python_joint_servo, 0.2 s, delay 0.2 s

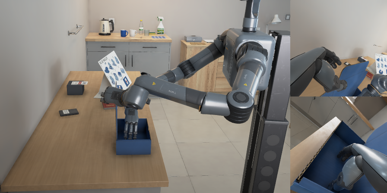R joints 49 13 -54 60 77 -58 -61, 573 66 818, 6 1 -100, -11 99 1, 77, tips 16 0 124, 28 94 125, 6 94 125, -17 94 121. L joints 17 63 -11 97 116 -42 7, 616 254 1089, 4 -85 -53, -98 8 -21, 47, tips 17 -15 123, 26 -78 124, 6 -79 124, -15 -78 121. Torso joints 737. Base. Camera 384 1426 1519, 9 -94 -34, -99 -10 3
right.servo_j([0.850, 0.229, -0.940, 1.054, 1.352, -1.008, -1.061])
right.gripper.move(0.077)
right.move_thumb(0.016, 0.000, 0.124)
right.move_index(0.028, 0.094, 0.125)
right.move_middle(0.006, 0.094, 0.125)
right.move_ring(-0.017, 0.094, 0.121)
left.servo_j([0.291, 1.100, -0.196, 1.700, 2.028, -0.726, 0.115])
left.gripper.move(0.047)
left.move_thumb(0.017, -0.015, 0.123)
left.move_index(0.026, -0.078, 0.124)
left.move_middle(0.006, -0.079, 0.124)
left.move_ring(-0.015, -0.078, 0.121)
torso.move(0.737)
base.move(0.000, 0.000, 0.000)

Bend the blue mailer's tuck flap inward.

right.servo_j([0.848, 0.205, -0.941, 0.994, 1.367, -0.991, -1.104])
right.gripper.move(0.062)
right.move_thumb(0.017, 0.006, 0.124)
right.move_index(0.028, 0.095, 0.124)
right.move_middle(0.006, 0.095, 0.125)
right.move_ring(-0.016, 0.094, 0.122)
left.servo_j([0.341, 1.067, -0.286, 1.729, 1.943, -0.652, 0.184])
left.move_ring(-0.015, -0.079, 0.121)
torso.move(0.736)
